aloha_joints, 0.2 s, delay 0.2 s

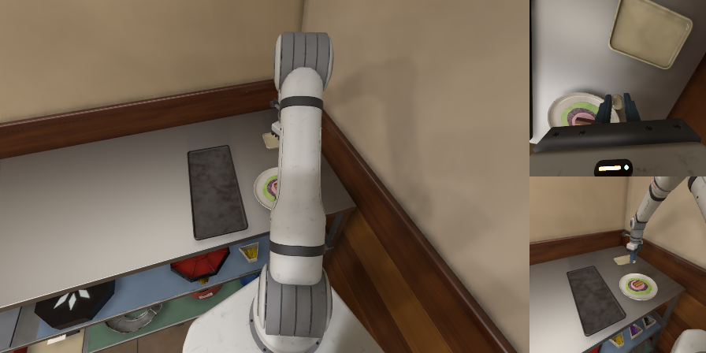R joints 37 46 89 0 45 -42, 542 -361 82, 0 0 -100, 8 -100 0, 21. Torso joints 541. Base. Camera -12 107 748, 54 -36 -76, -56 -83 0
[0.643, 0.803, 1.557, 0.003, 0.780, -0.726, 0.19, 0.541, 0.000, 0.000, 0.000]

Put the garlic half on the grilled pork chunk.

[0.628, 0.640, 1.910, 0.003, 0.598, -0.711, 0.18, 0.541, 0.000, 0.000, 0.000]
